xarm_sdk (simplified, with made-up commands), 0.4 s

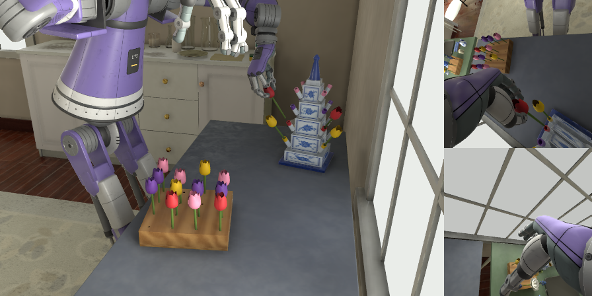R 539 -430 526, 0 0 -100, 97 -26 0, 96, tips 15 -12 123, 21 106 124, 4 106 125, -13 107 122. L 368 242 262, 37 28 -89, 29 87 40, 23, tips 15 -28 124, 24 -66 125, 6 -66 125, -10 -40 64. Base. Camera 836 -944 622, -43 81 -40, 88 47 1
right.set_servo_cartesian([538.5, -430.1, 525.7, 179.9, 0.2, 75.1])
right.set_gripper_position(850)
right.move_thumb(14.9, -12.0, 123.1)
right.move_index(21.1, 105.6, 124.2)
right.move_middle(3.9, 106.3, 125.3)
right.move_ring(-12.6, 106.7, 121.6)
left.set_servo_cartesian([367.9, 242.1, 262.4, 156.0, 14.0, 155.3])
left.set_gripper_position(206)
left.move_thumb(15.3, -27.6, 124.2)
left.move_index(23.7, -66.1, 124.8)
left.move_middle(6.0, -65.7, 125.0)
left.move_ring(-9.9, -40.0, 64.2)
base.move(0.0, 0.0, 0.0)

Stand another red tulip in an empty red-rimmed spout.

right.set_servo_cartesian([538.3, -430.1, 526.2, 179.8, 0.2, 75.1])
left.set_servo_cartesian([370.9, 244.1, 257.6, 155.9, 14.1, 155.3])
left.set_gripper_position(188)
left.move_thumb(15.2, -28.7, 123.9)
left.move_index(23.6, -65.7, 124.7)
left.move_middle(6.0, -64.8, 125.2)
left.move_ring(-9.9, -40.0, 64.1)
base.move(0.0, -0.1, 0.0)
